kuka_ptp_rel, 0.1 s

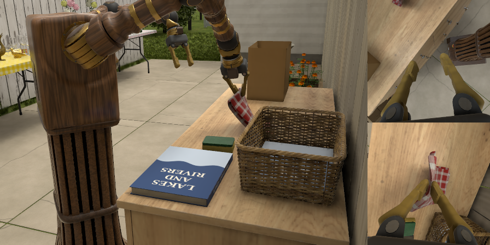R joints 128 34 34 100 106 35 3, 557 -222 955, 35 15 -92, 72 -67 17, 3. L joints 109 43 73 100 119 57 -35, 494 111 1018, 6 -50 -87, -99 -12 0, 51. Torso joints 391. Camera -156 -1282 1279, 40 86 -32, 90 -43 -3

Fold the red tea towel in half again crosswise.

R: PTP_REL {A1 0.28, A2 -3.75, A3 -2.53, A4 2.84, A5 -9.68, A6 -2.46, A7 12.17}
R: GRIP(0.0)
